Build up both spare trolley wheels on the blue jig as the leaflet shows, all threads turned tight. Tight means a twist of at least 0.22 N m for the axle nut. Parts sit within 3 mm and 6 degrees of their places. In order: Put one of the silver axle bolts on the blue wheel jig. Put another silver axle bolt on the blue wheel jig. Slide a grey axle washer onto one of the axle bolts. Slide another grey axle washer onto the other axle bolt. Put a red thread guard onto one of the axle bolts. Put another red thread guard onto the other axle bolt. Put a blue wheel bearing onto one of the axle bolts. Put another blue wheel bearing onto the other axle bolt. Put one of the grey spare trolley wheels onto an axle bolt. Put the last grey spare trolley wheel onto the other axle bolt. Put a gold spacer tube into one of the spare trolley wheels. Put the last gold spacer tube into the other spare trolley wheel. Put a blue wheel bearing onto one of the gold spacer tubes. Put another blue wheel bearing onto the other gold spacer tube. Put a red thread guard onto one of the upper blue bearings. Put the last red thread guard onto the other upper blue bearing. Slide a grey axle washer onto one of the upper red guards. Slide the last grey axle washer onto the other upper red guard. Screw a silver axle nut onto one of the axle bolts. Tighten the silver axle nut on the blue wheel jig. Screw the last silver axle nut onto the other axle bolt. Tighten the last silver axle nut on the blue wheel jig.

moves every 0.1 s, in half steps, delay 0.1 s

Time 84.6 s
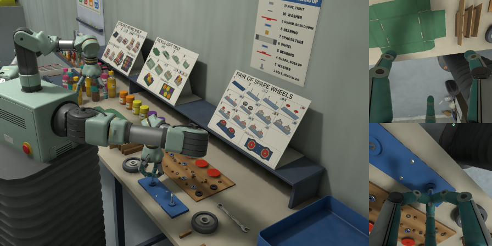C527 R472719550500600500429500570003t500491631i508505632m492505632e508642493 L391668650500600500584500446142t500582647i571459647m429459647e321614650

R496506499
R496504499
R498504500
R498504500
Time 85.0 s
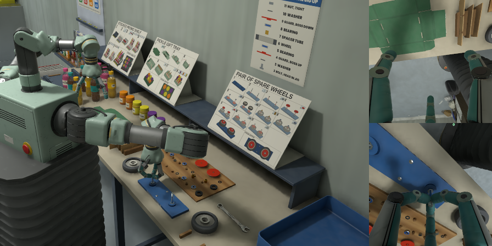C527 R472720550500600499429500570003t500491631i508504632m492505632e508643494 L391668650500600500584500446142t500582647i571459647m429459647e321614650

hold
R498502498
hold
hold
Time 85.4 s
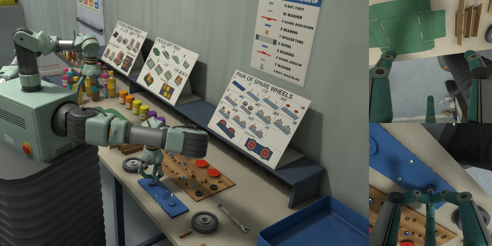C527 R472721550500600499429500570003t500491631i508504632m492505632e508643494 L391668650500600500584500446142t500582647i571459647m429459647e321614650

hold
Rt500504497i495496496m506497496
Rt500500499i499500500m501500500
Rt500498500i501501500m499501500
Rt500497500i502502500m497501500
Rt500496500i503502500m497502500
Rt500493500i507504500m493504500
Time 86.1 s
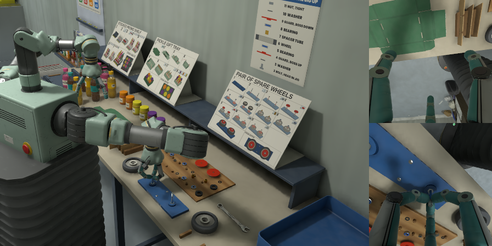C527 R472721550500600500429500570006t500489632i510505632m491505632e508643493 L391668650500600500584500446142t500582647i571459647m429459647e321614650

hold
Rt500496501
hold
Rt500499501
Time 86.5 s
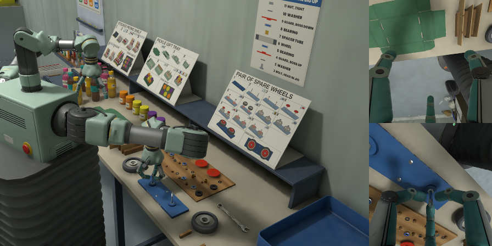C527 R472721550500600499429500570020t500482632i516509632m484509632e508643493 L391668650500600500584500446142t500582647i571459647m429459647e321614650

R496490499
R496478499
R498466500
R498460500
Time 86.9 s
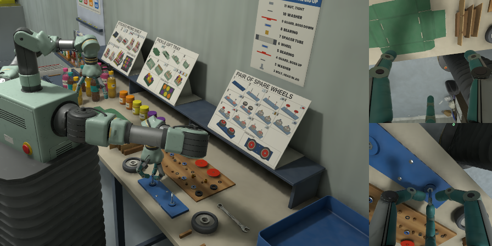C527 R471719550500600500429500570022t500481633i517509632m484509632e508643493 L391668650500600500584500446142t500582647i571459647m429459647e321614650

R509462507500496500500
R525464522500488500500
R551474543500480500500
R572484564500476500500
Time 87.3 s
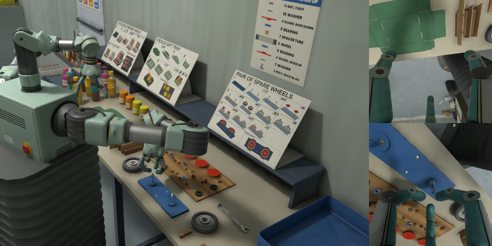C527 R474712553500600500426500567022t500481633i517509632m484509632e508640493 L391668650500600500584500446142t500582647i571459647m429459647e321614650

R587500576500476500500e504488545
R591516578502476500500e503492551
R578532567502476498500e501504553
R558546550502476498500
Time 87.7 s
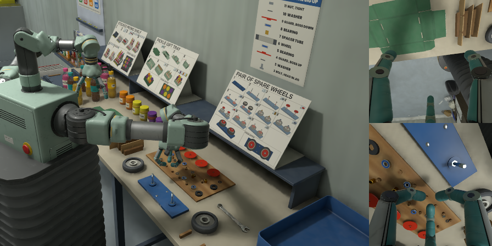C527 R490714566499600500417499555022t500481633i517509632m484509632e509638499 L391668650500600500584500446142t500582647i571459647m429459647e321614650

R536548531500478498500
R520542517500482498500
R509526509500486498500
R504512503
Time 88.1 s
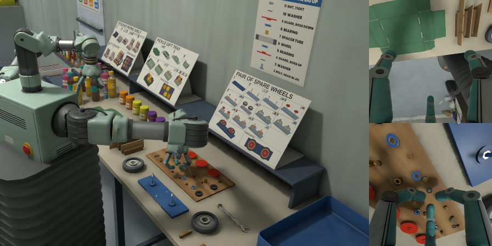C527 R497722572500600500410500544022t500481633i517509632m484509632e509641506 L391668650500600500584500446142t500582647i571459647m429459647e321614650

hold
hold
hold
R496506499
R496514499502500500500
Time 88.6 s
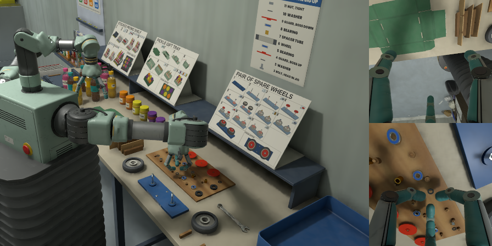C527 R498723572500600500409500542022t500481633i517509632m484509632e509641506 L391668650500600500584500446142t500582647i571459647m429459647e321614650

R498520500
R498520500
R498520500
R498520500
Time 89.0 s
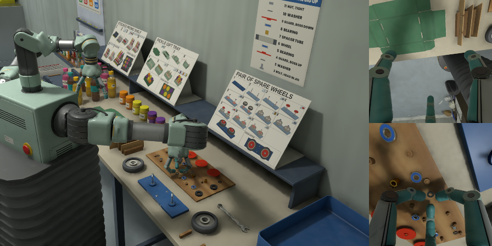C527 R497727573500600501409500542022t500481633i517509632m484509632e509643507 L391668650500600500584500446142t500582647i571459647m429459647e321614650

R498514500
R498508498
hold
hold
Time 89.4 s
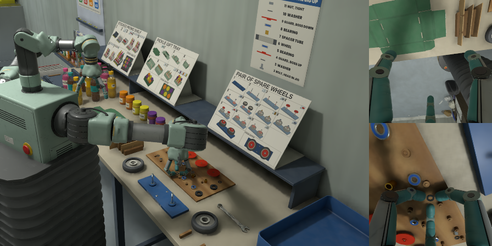C527 R497730573500600501409500542022t500481633i517509632m484509632e509645507 L391668650500600500584500446142t500582647i571459647m429459647e321614650

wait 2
Rt500504500i497498500m503498500
Rt500505500i496498500m504498500
Rt500505500
Rt500504500i496498500m504498500
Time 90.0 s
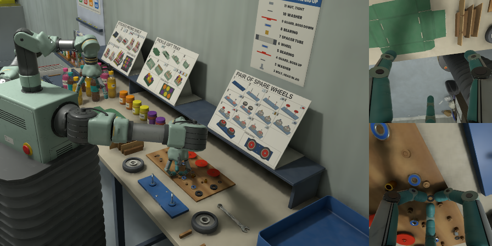C527 R498730573500600501409500542015t500485633i514508632m486508632e509645507 L391668650500600500584500446142t500582647i571459647m429459647e321614650

Rt500504500i496498500m504498500
Rt500504500i496498500m504498500
Rt500500499i499500500m500499500
Rt500502498i497498497m503498497
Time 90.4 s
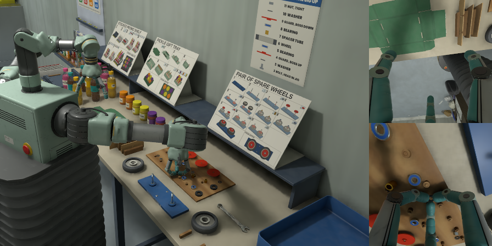C527 R498730572500600501409500542010t500488633i512507633m489507633e509645507 L391668650500600500584500446142t500582647i571459647m429459647e321614650

R498500500t500503497i495497496m505497496
hold
Rt500503498
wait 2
R498490500
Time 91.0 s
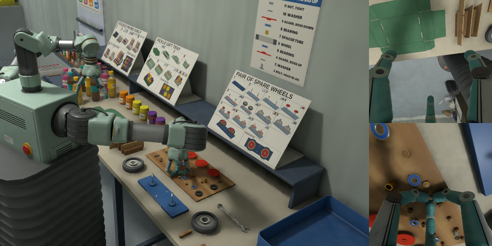C527 R498730573500600501409500542010t500488633i512507633m489507633e509645507 L391668650500600500584500446142t500582647i571459647m429459647e321614650

R498484500
R498474500
R496466497
R496452497
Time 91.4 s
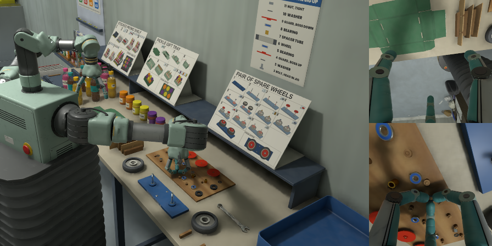C527 R498728573500600501409500542010t500488633i512507633m489507633e509644507 L391668650500600500584500446142t500582647i571459647m429459647e321614650

R493440495
R478434481
R458436464
R439456446
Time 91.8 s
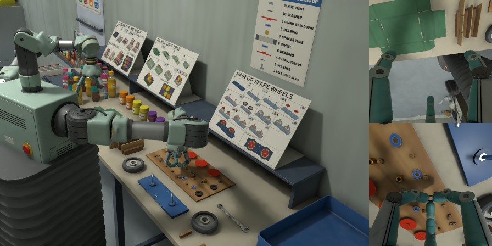C527 R495717571500600501409500542010t500488633i512507633m489507633e509640504 L391668650500600500584500446142t500582647i571459647m429459647e321614650

R424478435
R418494431
R420498433
R429498440e499500478
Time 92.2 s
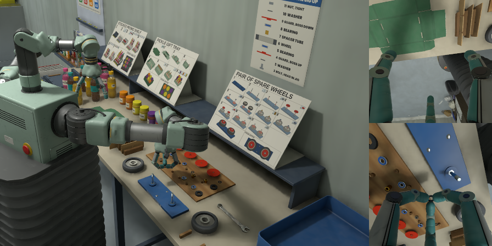C527 R482714560500600501409500542010t500488633i512507633m489507633e509639497 L391667650500600500584500446142t500582647i571459647m429459647e321614650

R442500452
R458500466
R473498478
R483498488498500502500
